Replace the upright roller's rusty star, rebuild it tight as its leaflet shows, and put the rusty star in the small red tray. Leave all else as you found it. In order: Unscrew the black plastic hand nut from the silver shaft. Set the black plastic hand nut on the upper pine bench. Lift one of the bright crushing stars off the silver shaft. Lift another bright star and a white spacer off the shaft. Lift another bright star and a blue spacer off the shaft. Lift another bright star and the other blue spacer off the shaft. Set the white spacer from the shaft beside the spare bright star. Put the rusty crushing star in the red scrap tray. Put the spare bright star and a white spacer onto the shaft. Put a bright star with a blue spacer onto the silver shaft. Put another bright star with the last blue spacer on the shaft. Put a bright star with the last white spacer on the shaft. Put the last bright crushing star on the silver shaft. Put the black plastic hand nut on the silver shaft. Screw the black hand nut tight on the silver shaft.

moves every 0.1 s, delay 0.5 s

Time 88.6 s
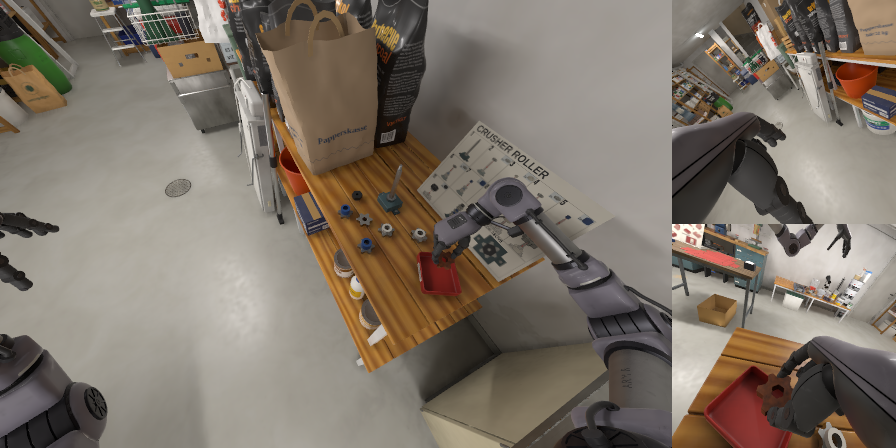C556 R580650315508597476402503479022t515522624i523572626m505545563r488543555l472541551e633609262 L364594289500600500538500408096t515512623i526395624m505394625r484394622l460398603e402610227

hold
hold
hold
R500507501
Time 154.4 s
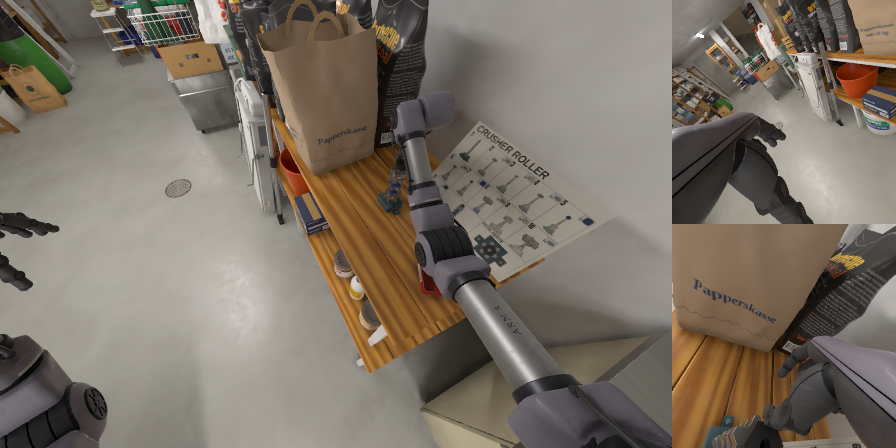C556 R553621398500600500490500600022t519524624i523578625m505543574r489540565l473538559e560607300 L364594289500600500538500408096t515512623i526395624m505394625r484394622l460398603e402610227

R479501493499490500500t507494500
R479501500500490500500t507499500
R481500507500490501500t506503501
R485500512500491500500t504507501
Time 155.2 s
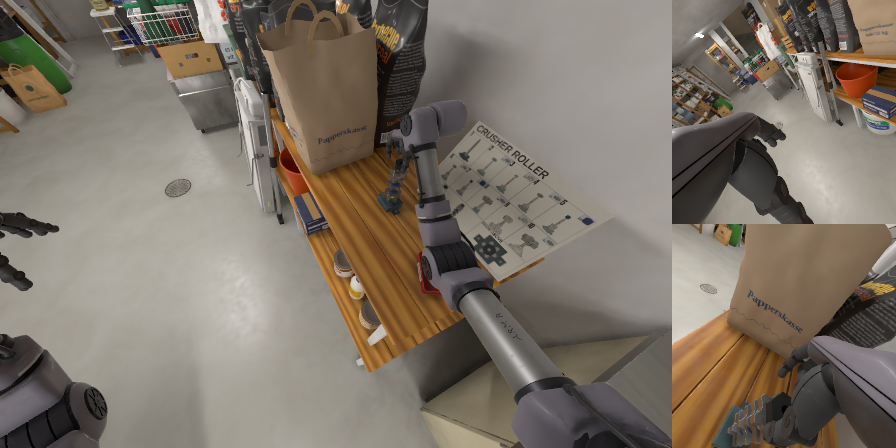C556 R546622389500600500461500592041t515505624i523578625m505543574r489540565l473538559e561613298 L364594289500600500538500408096t515512623i526395624m505394625r484394622l460398603e402610227

R518501503500490500500t493502500
R518501496501490500500t493497500
R516502488500490500500t494493501
R512503482500490499500t497489501
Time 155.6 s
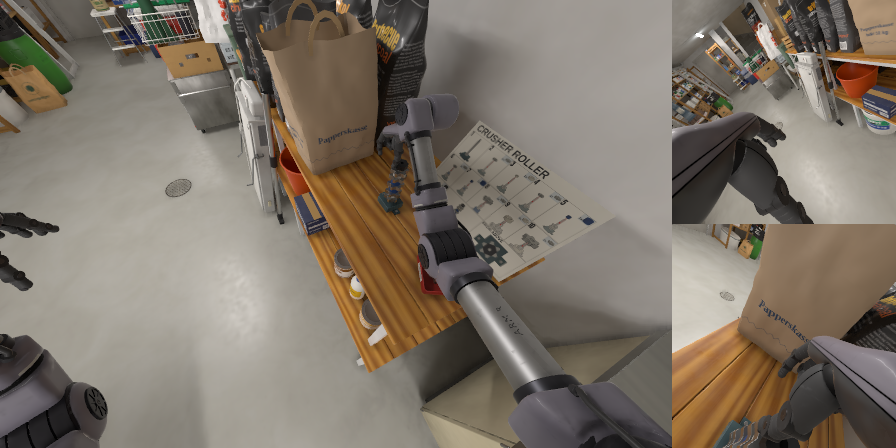C556 R542622395500600500448500586032t521514625i523578625m505543574r489540565l473538559e559603302 L364594289500600500538500408096t515512623i526395624m505394625r484394622l460398603e402610227

R505504478499490500500t501486501
R498504477499490500500t504486501
R489503481499490500500t507491501
R483501487499491501500t507496500
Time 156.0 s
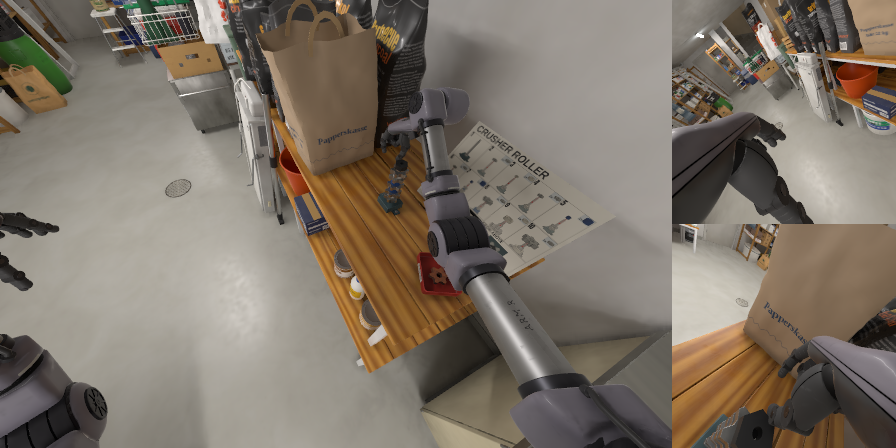C556 R548621396500600501436499577020t514526623i523578625m505543574r489540565l473538559e565601303 L364594289500600500538500408096t515512623i526395624m505394625r484394622l460398603e402610227

R480500494499491501500t506501500
R479501497500491500500t505505500
R483500495500494500500t504509500
R490500490t502512500
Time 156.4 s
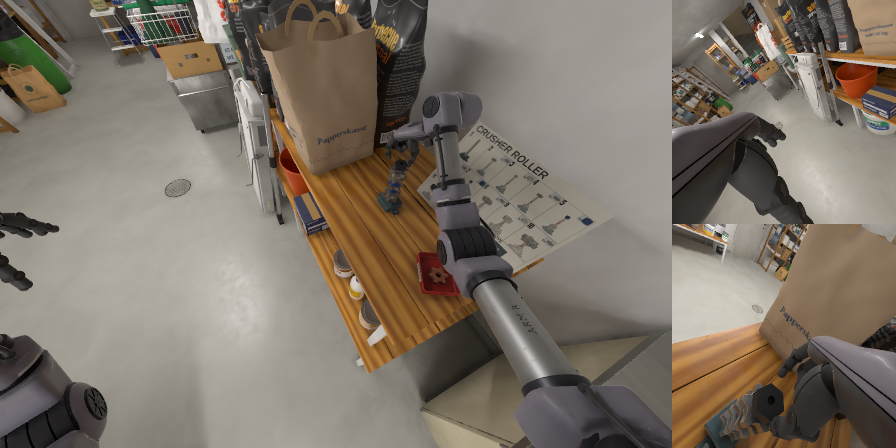C556 R550622388501600501425500567036t510510624i523578625m505543574r489540565l473538559e569608300 L364595289500600500538500408096t515512623i526395624m505394625r484394622l460398603e402610227

R509500489t499508500
R526501493t498503500
R530500505t498501500
R524501514t498500500
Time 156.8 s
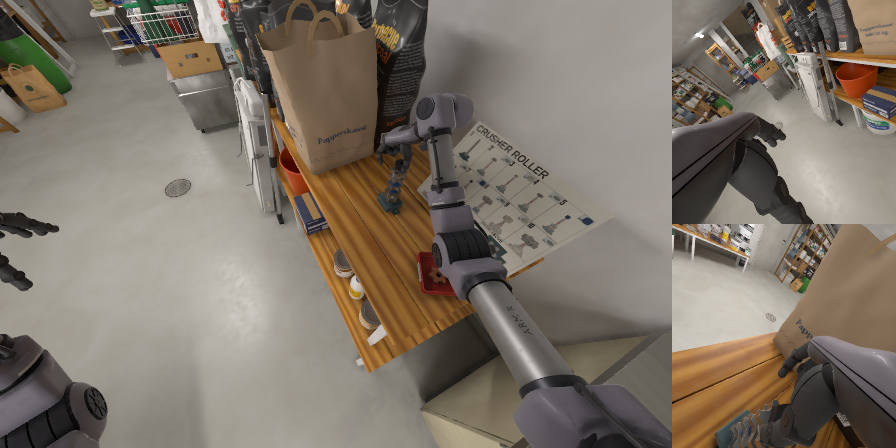C556 R542622385500600500417500556042t517504624i523578625m505543574r489540565l473538559e565608301 L364594289500600500538500408096t515512623i526395624m505394625r484394622l460398603e402610227

R514500512
R505500505
R501500501
hold
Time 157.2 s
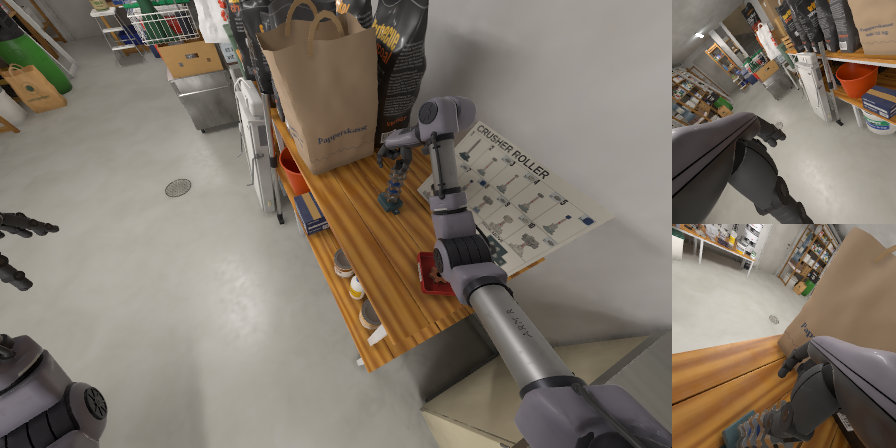C556 R547622382500600500417500556031t516514624i523578625m505543574r489540565l473538559e572609300 L364595289500600500538500408096t515512623i526395624m505394625r484394622l460398603e402610227

hold
hold
R500500500500486500500t500501500
R499500500500474500500t501508499i500492499m500500499
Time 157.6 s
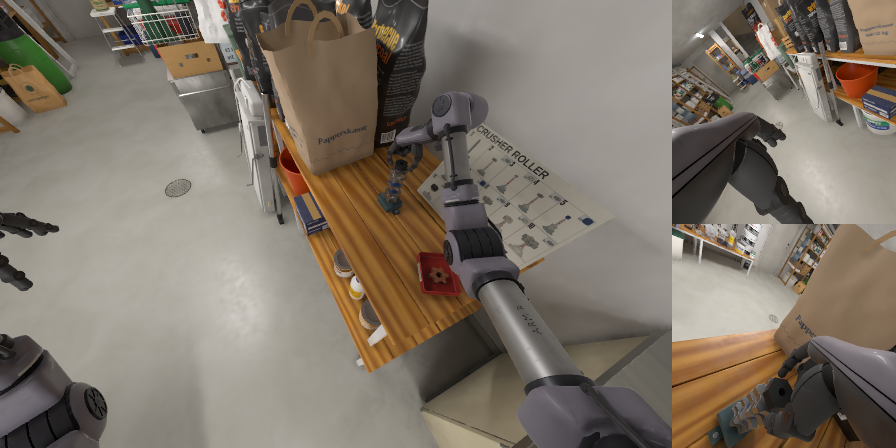C556 R552622386500600500417500555031t515514624i523578625m505543574r489540565l473538559e572606301 L364595289500600500538500408096t515512623i526395624m505394625r484394622l460398603e402610227

R500498501501480500500t500501500i500499500m500500501
R499500500500493500500t500503500i500497500
R500501499t500503501i500497501m500500501
hold
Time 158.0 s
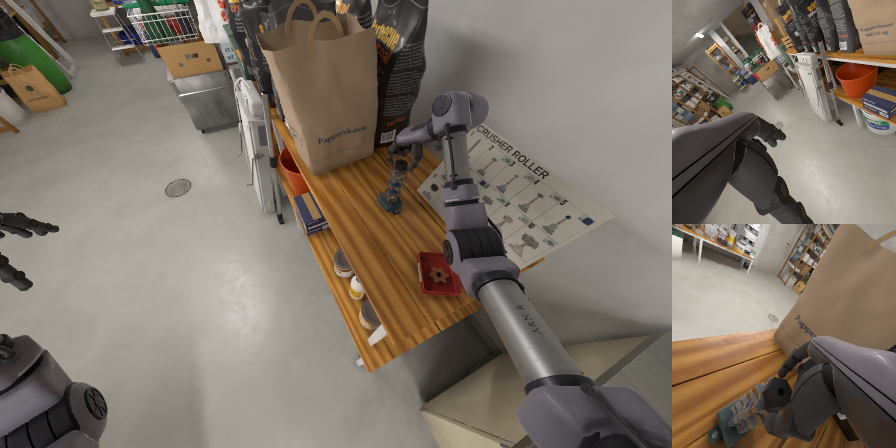C556 R552623386500600500413500549031t515515624i523578625m505543574r489540565l473538559e572603302 L364595289500600500538500408096t515512623i526395624m505394625r484394622l460398603e402610227

Rt500504500i500496500
Rt500505500i500494500
Rt499500500
Rt500508498i499492498m500500499
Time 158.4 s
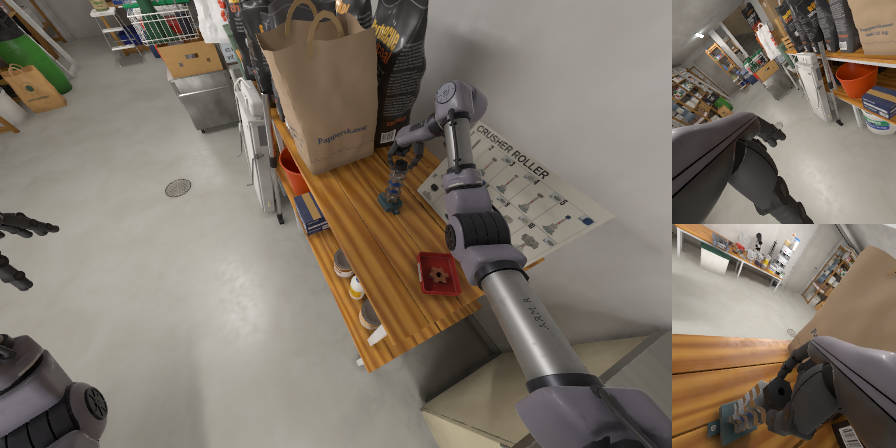C556 R552622386500600500406500533024t515519624i523574625m505543575r489540565l473538559e571597305 L364594289500600500538500408096t515512623i526395624m505394625r484394622l460398603e402610227

Rt502524493i498478492m500500497r500500498l500500498
Rt504538485i497465483r500500497
Rt505540483i497463481m500500497l500500497
Rt506541483i497462481m500500497r500500497
Rm500500497r500500497l500500498
Rm500500497l500500498
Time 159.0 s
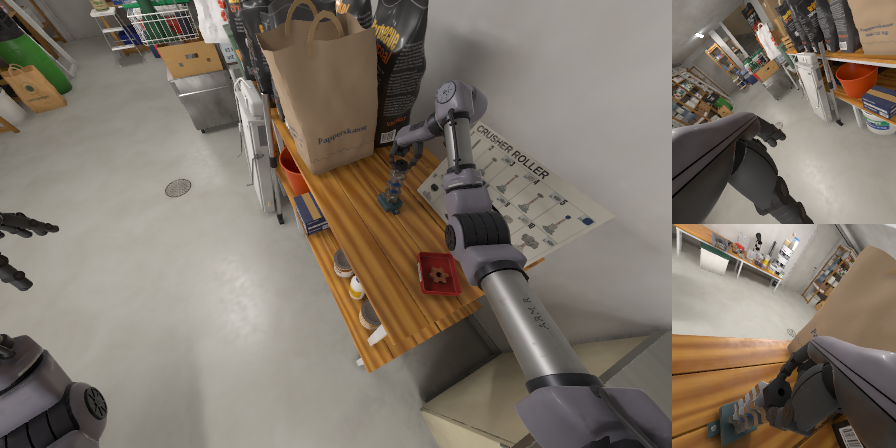C556 R552622386500600500406500533018t515523624i522568626m505543573r489540565l473538559e571597305 L364595289500600500538500408096t515512623i526395624m505394625r484394622l460398603e402610227

Rm500500497r500501497l500500498
hold
R500499501500501500500i497462480m500500497r500501497l500501498
R500500501500508500500
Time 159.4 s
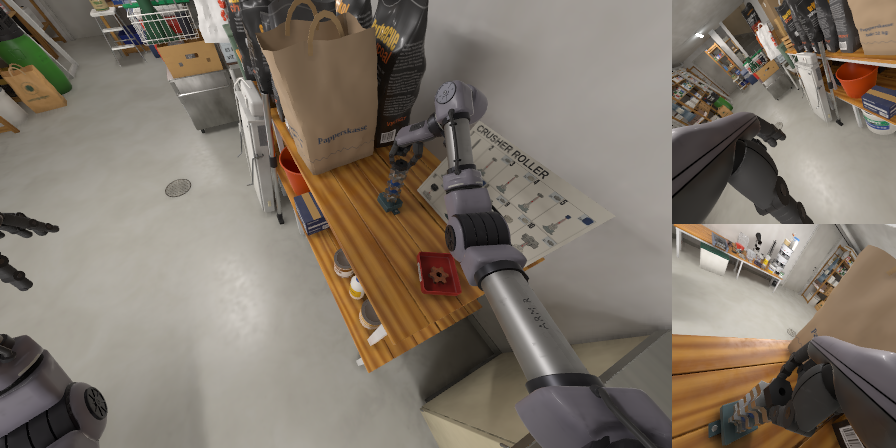C556 R552622386500600500406500533016t513524624i522568625m505543569r489540561l473538556e571597304 L364594289500600500538500408096t515512623i526395624m505394625r484394622l460398603e402610227

R501500501500517500500
R502500501501528500500t509540483m500501498r500501499l500501499
R502500501501536500500
R503500501500539500500
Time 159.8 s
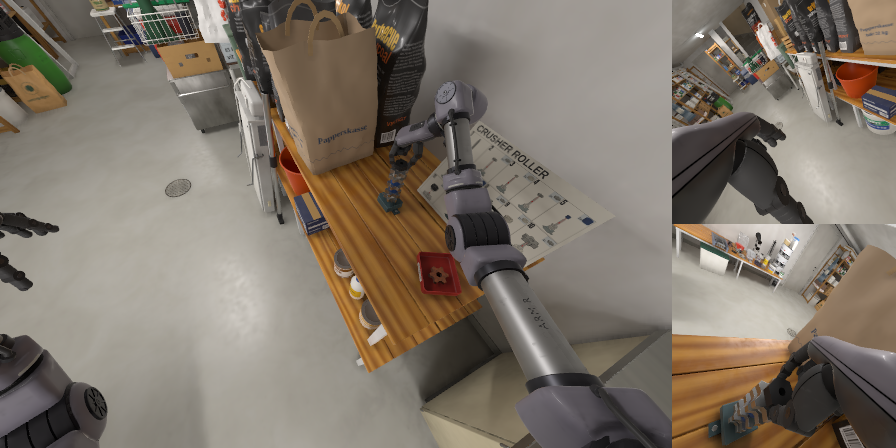C556 R552622386500600500406500534016t513524624i522568625m505543566r488541558l473538553e571597304 L364595289500600500538500408096t515512623i526395624m505394625r484394622l460398603e402610227

R503500501500540500500
R503500500500541499500
R503500500501541499500t511540482r500501500l500501499
R503500499501541499500
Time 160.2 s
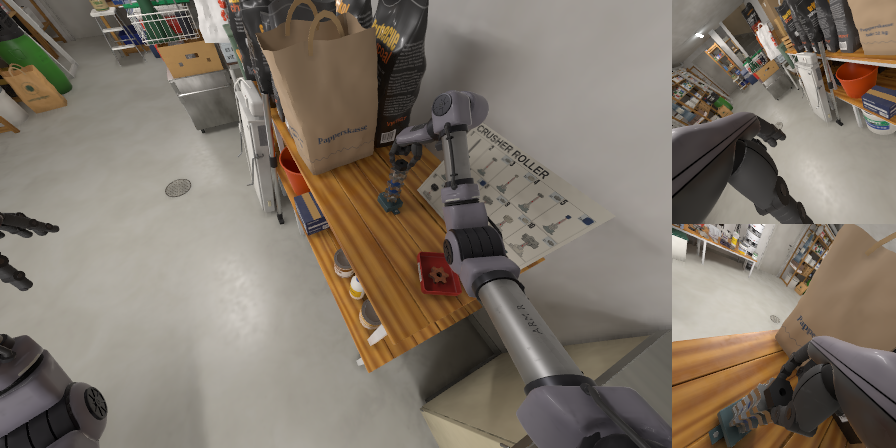C556 R552622386500600500424500565016t511525624i522568625m505544563r488542556l472539552e572609300 L364594289500600500538500408096t515512623i526395624m505394625r484394622l460398603e402610227

R503500499500541499500
R503500499500542499500
R503500498500542499500
R503500498500541499500t514540483i497461480
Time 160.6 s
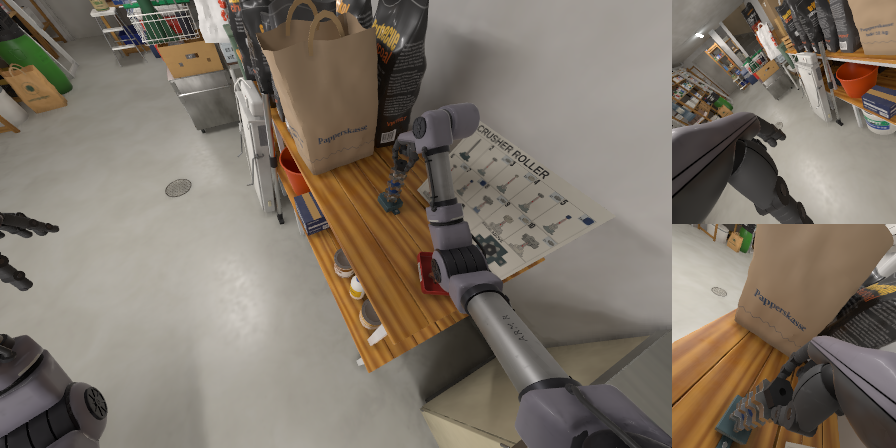C556 R552622385500600500472500596016t511525624i522568625m505544563r488542556l472540551e566617295 L364594289500600500538500408096t515512623i526395624m505394625r484394622l460398603e402610228

R503500497499542499500
R503500497499541499500
R503500497499540498500
R502500496499534498500t517539483
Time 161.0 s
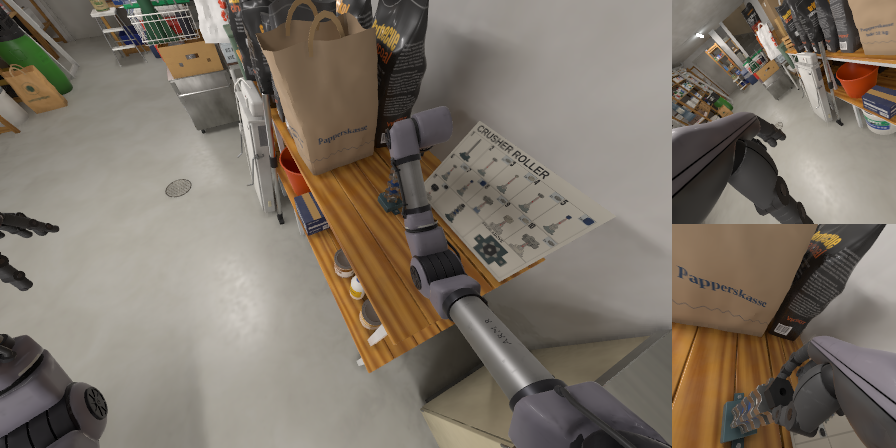C556 R552622385499600500530500596015t509526623i522568625m505544563r488543556l472540551e554618294 L364594289500600500538500408096t515512623i526395624m505394625r484394622l460398603e402610227

R502500496499526499500
R502500496499515499500
R502499496499507499500t519539482
hold
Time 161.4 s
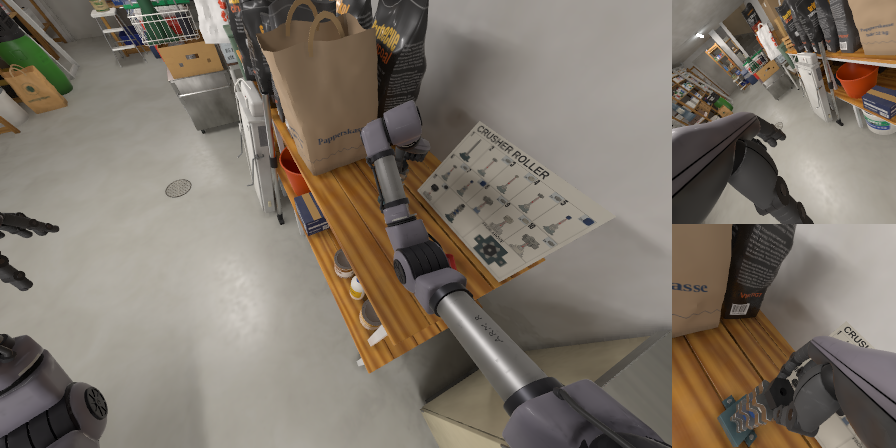C556 R552623385499600500577501564015t508526623i522568625m505544563r488543556l472540551e545610296 L364594289500600500538500408096t515512623i526395624m505394625r484394622l460398603e402610227

hold
Rt511521494i498478492
Rt499500500i500499500
Rt500499500i500501500
